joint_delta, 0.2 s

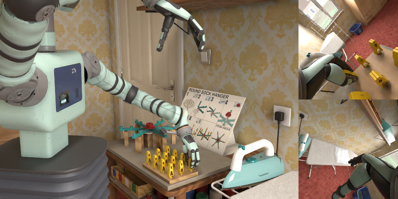R joints 121 69 -77 107 -119 103 -147, 453 -147 538, 0 0 -100, 100 0 0, 81, tips 13 -10 103, 18 89 104, 3 90 105. L joints 26 57 -41 99 80 -52 0, 449 246 63, 0 0 -100, -69 72 0, 9, tips 13 -28 105, 18 -50 106, 3 -50 106. Torso joints 334. Base. Camera 534 -905 567, -20 96 -20, 98 20 -3

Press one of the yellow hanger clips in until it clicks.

L500501500501501499500491t500494497i499503498m500501498
